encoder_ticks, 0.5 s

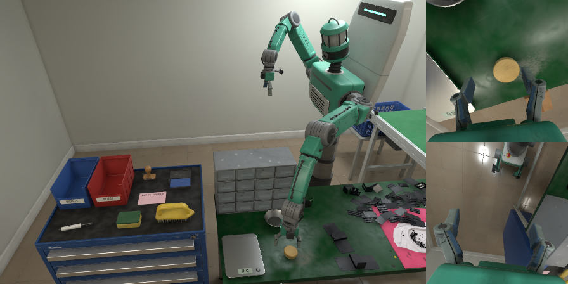R joints 153 16 47 114 -35 -62 58, 385 -110 455, 0 0 -100, 0 100 0, 116. L joints 100 37 -17 61 17 -39 26, 455 699 59, -1 -1 -100, -98 19 1, 86. Torso joints 401. Base. Camera 804 1527 1145, -4 -85 -53, -100 7 -4
3785,2231,2578,3344,1652,1345,2711,116,3191,2473,1853,2743,2244,1606,2344,86,401,0,0,2048

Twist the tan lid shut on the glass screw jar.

3785,2231,2578,3344,1652,1345,2711,116,3173,2478,1859,2729,2254,1609,2358,86,401,0,0,2048
